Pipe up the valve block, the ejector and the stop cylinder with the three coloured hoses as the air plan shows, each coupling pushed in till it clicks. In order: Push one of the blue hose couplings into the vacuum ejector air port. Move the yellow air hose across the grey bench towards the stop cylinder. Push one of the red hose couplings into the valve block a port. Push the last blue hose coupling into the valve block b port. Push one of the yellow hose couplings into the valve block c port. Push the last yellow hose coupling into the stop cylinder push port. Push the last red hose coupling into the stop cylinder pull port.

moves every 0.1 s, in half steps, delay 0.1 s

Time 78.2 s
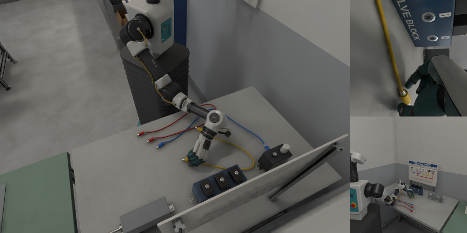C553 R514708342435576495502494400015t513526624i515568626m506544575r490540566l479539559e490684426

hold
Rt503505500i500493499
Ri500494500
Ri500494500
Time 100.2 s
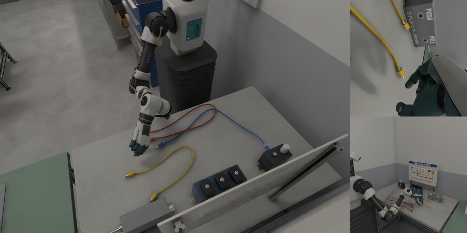C553 R455696351439576477530495405016t516526625i515569626m506544574r490540566l479539559e448693449

R581498589500478500500
R574498582502480499500
R562498573502482499500
R546496556502486499500
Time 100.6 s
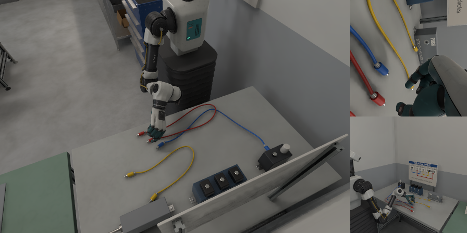C553 R471696368443576468544495410016t516526625i515569626m506544574r490540566l479539559e460703463

R532496541500490500500
R517496522
hold
hold
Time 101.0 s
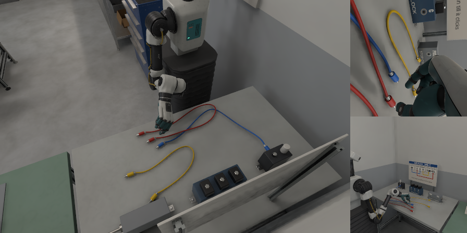C553 R478695376446576464550495414016t516526625i515569626m506544574r490540566l479539559e470706471

hold
hold
hold
R503496500
hold
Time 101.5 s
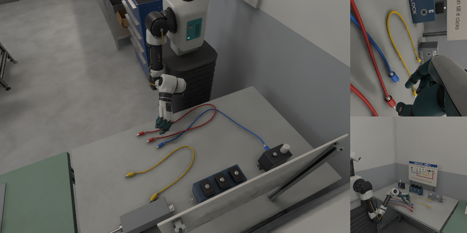C553 R478695376446576464550495414016t516526625i515569626m506544574r490540566l479539559e470706471

R503498500
hold
hold
hold
R487512493
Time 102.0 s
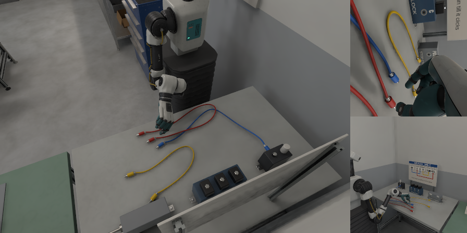C553 R478695376446576464550495414016t516526625i515569626m506544574r490540566l479539559e470706471

R471526482
R460536475500498497500
R462536477
R475534484
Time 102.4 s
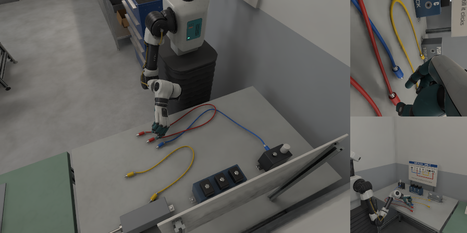C553 R472701372447577464550495414016t516526625i515569626m506544574r490540566l479539559e458704470

R489530493
R499526498
R500518500
R500512500
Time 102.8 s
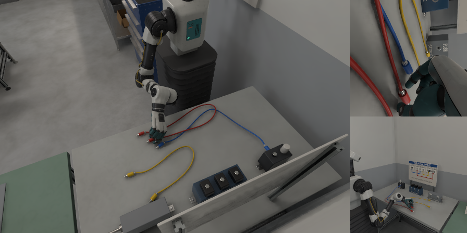C553 R470707370447577464551494414015t514526625i515569626m506544574r490540566l479539559e450702472

Rt503499500
Rt503506500i500494500
hold
Ri501493500
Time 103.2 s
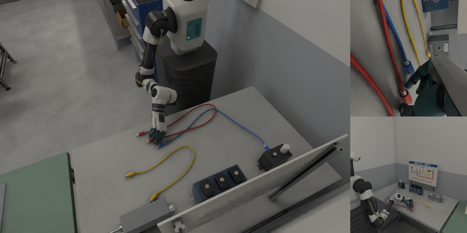C553 R470708370447577464551494414013t511527624i515567626m506544574r490540566l479539559e450702472

Rt504507500i501492500
Ri501492500
Rt503506500i501490499
R500502503t503506500i502488499
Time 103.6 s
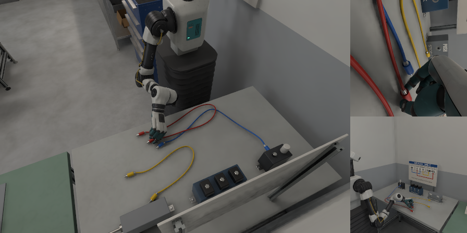C553 R470708370448577463551493414005t512533625i515563627m506544575r490540566l479539559e450702472

R500496503t503502499
R500486503t503508498i502486496m500500499r500500499
R501472502t504515495i503482493m500500497r500500497l500500497
R503460500t502517494i502486494
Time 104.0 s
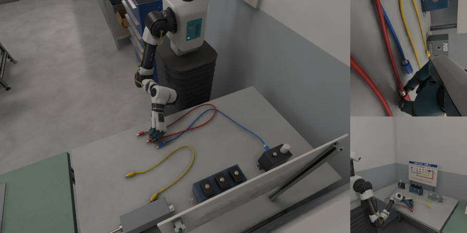C553 R469706370447577464551494414004t514532625i516558627m506544574r490540565l479539559e449702472

R501458502t502513496i502491497m500500497r500500497l501500497
R501464502m500500497r500500497l501501498
Rm500500497l501501498
Rt501510497m500500497r500500497l500500498
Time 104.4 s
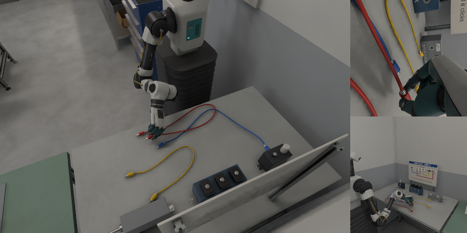C553 R469699370447577464551494414003t514534625i516560627m506544570r490540561l479540555e449701468

Rm500500497l500500498
Rm500500497r500501497l500500498
hold
Rm500500497l500501499
hold
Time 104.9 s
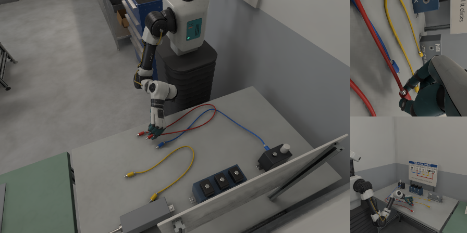C553 R470699370447577464551494414003t513534624i516559627m506544566r490541558l479540553e449701467

R506496501m500501498r500501499l500501499
R518490494500492503500
R533484487500482503500
R551478478500470503500
R563474474498464504500
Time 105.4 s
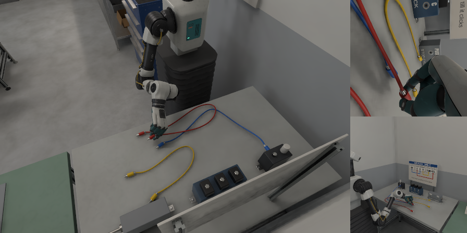C553 R473698368449576461556495417004t513534624i516559627m506545564r490542557l478541552e452701466

R570476469498460504500
R574478468497458502500t502512497i501487496r499501499
R575482470497458502500t502514496i501485495
R575486470497458502500t502516495i502484494m500500499
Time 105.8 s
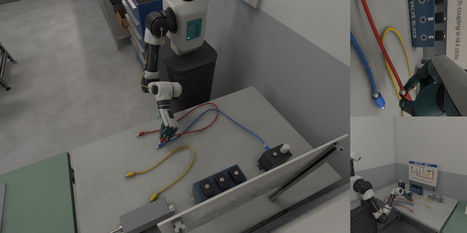C553 R487694362459575448576496435003t513534624i516559627m506545564r490542557l478541552e461702460

R575490470497458502500t503517494i503482493
R577494468497458502500t503519494i503481493l500500499
R578496470497458502500t503520493i503480493r500501499
R576498471497458502500t503519494
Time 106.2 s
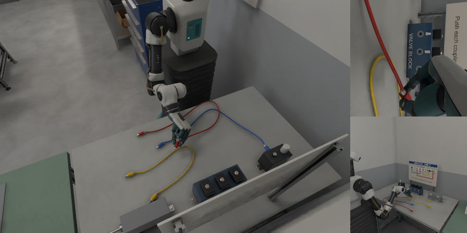C553 R502692354474573436592497460003t513534624i516559626m506545563r489542556l478541551e470701453

R575500472497458502500
R575502472496458501500
R578504473496458501500
R578506473496458501500
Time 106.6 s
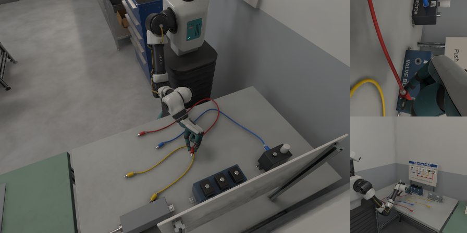C553 R519693348493571430599498488003t513534625i515559627m506545563r490543556l478541551e478698446

R576508474496458501500
R573510474496458501500
R567514479497462500500
R558514483497468500500
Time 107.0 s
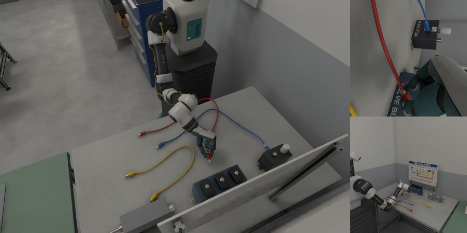C553 R535695342513569429598500518003t513534625i515559627m506545563r490543556l478541551e485692438

R544510489497476500500
R529506492497482500500
R516502498499490498500t502516495i503483494
Rt501511497i502488496
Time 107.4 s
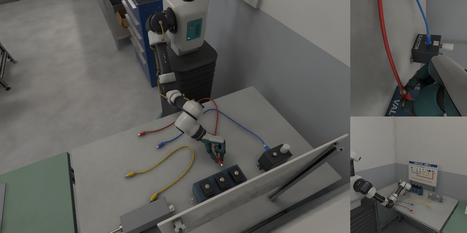C553 R545698339525568431594500534003t513534625i515559627m506545563r490543556l478541551e490687433

Rt501510497i502490497
R500494503l501500501
Rm500500501r500500501
hold
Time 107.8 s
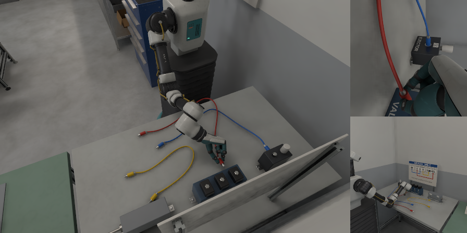C553 R546699338528567432593500537004t513534625i516559627m506545563r490543556l478541551e490687432

hold
R500496503
hold
R500498503
R500498503
hold
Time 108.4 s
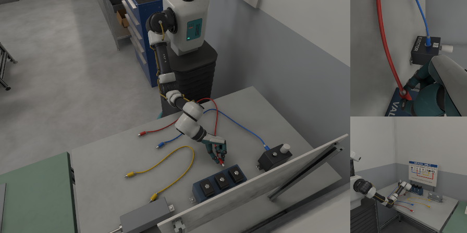C553 R546699338528567432593500537004t513534625i516559627m506545563r490543557l478541551e490687432

hold
R507494492
R511494481
R512494480
R510496487
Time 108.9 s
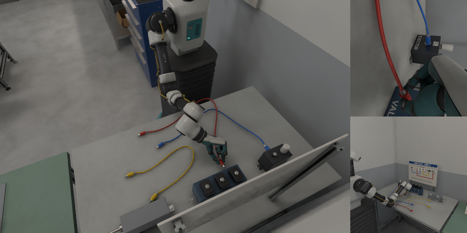C553 R547698336528567432593499537004t513534625i516559627m506545563r490543557l478541551e491685431

R507496492
R505496496
R505496496498500501500
R505494494501500502500
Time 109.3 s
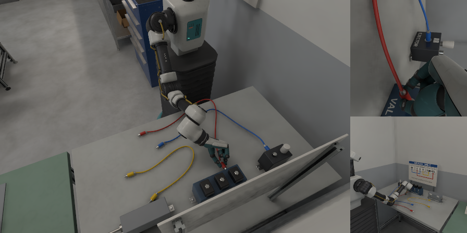C553 R548699334528567432593500537004t513534625i516559627m506545563r490543557l478541551e492683429

R505492494508500504500
R504490495513500507500
R505488496517500509500
R504486495519500508500t502513496i502488496
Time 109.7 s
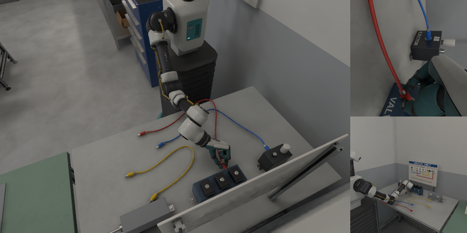C553 R549698332526570434593500537004t513534625i516559627m506545563r490543557l478541551e494680426

R505488496514500505500t502515495i502486495r500500499
Rt502516495i502484495m500500499
Rt501517494i502483494
Rt501519493i502481493l500500499
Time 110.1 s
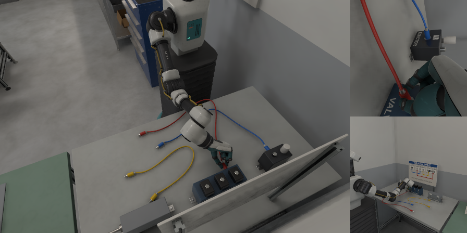C553 R549697332523578442593500537003t514534624i517559627m506545563r490543556l478541551e497674422

Rt501520493i502480492
R500496500t502527489i504473488
R499496496t503528488i505471487
R497496492t503529488
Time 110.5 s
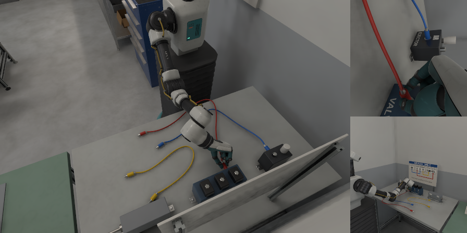C553 R549697332523578442593500537002t514535624i515559627m506545563r490543556l478541551e497674422

R498496491i505471487
R502496493t504528488
R505494491i504471486
R506494488t505527488
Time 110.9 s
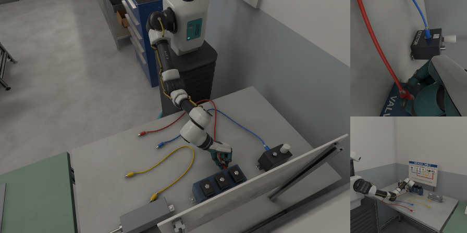C553 R549697331523578443593500538002t512535624i516559627m506545563r490543556l478541551e497673421

R505494486
R505496484
R505496484
R505494486
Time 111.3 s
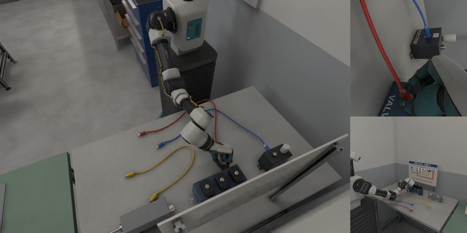C553 R549697329523579443593500538002t514535624i516559626m506545563r490543556l478541551e498671420

hold
R501496492
R500496497
R498496501
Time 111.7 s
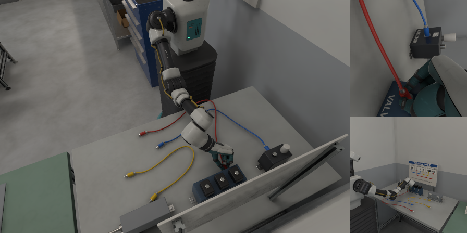C553 R550697329523579443593500538002t514536624i516559626m506545563r490543556l478541551e498670420

R498496504
R499496506
hold
hold
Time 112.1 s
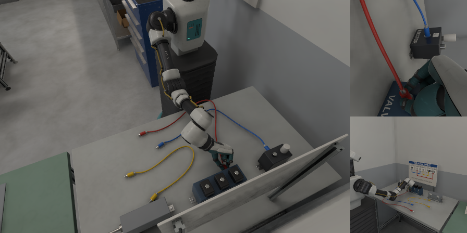C553 R550697330523578442593500538002t513535624i516559626m506545563r490543556l478541551e497672421

Rt503520493i504477491
Rt502513496i503485495l500501500
R498494504
hold
Rt502516495i502483494
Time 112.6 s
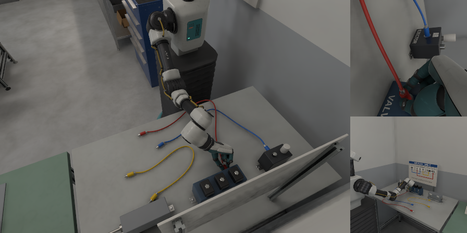C553 R549697330523578442593500537003t513535624i517560627m506545563r490543556l478542551e497672421

Rt502518494i502480493
Rt503521492i503478491
Rt503523491i503475490
Rt503518493i500480492
Rt501506499i495493498
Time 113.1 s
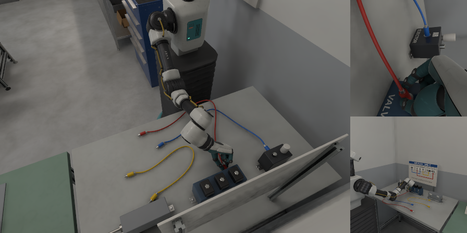C553 R549697329523578442593500537001t512536624i523559627m506545563r490543556l478542551e497672421

Rt502498500i499502500
R502492503t503496500i500504500
R501490504t502495500i499505500
R498476514501498502500t502489500i498511498m500499505r500498504l501498503
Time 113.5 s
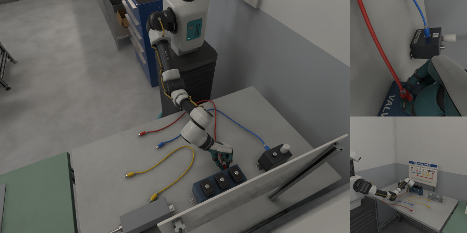C553 R549697330523578442593500537005t512533624i517562627m506545563r490543556l478542551e497672421

R492458526t502493500i498507498m500499506r500499504l501497505
R479440542498506501500i499503499m500500506r500498507l501497505
R463436554497516500500t501500500m500500506l501499505
R443452560499532498500m500500505r500500503
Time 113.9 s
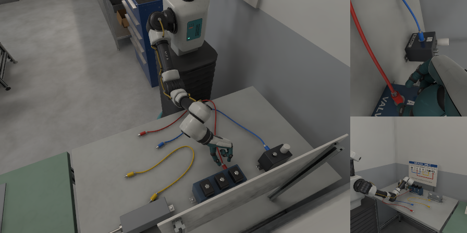C553 R547689334522578442593501537017t514525624i516570625m506544568r490541560l478539555e496675423

R427470559500544497500m500499504r500500502l500500503
R417492557500552497500m500500502r500500502
R413502555499556498500
R414512552499558498500i499499500r500500502
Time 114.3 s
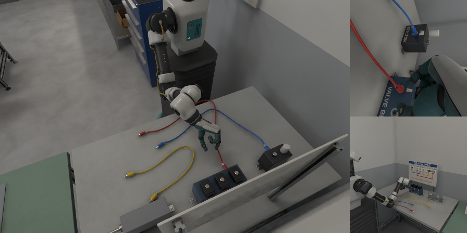C553 R535683344509577437599500515016t515525624i516569626m507543573r490541564l479539559e488688433

R414516552499558498500m500500501
R414522549499556498500
R412524550499556498500
R414526552499558498500
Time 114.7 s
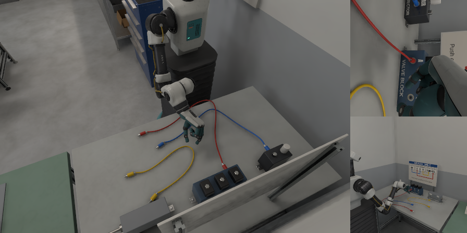C553 R514686356483577438596498471016t515525624i515569626m507543574r490541566l478539559e481698448

R418526551497556500500
R427524549497552500500
R439520542498546501500
R455516533498538501500
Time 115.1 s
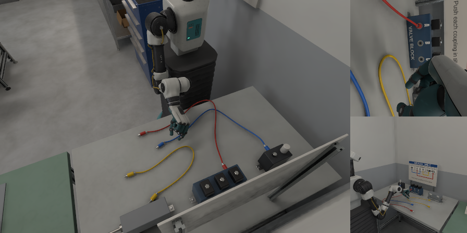C553 R496692366463577448578495438016t515525624i515568626m507543574r490541566l478539559e476704462

R468512524498526501500
R484506515498514501500
hold
hold
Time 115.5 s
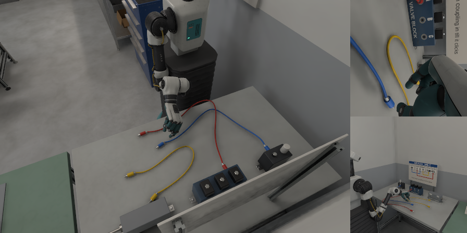C553 R489695371454576455565494424016t515525624i515568626m507543574r490541566l478539559e477706469

hold
hold
hold
R503498500
hold
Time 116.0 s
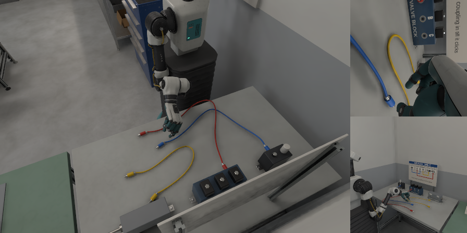C553 R489695371453576455564495424016t515525624i515568626m507543574r490541566l478539559e477706469

R503498500
hold
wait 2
R489512489
R473528475
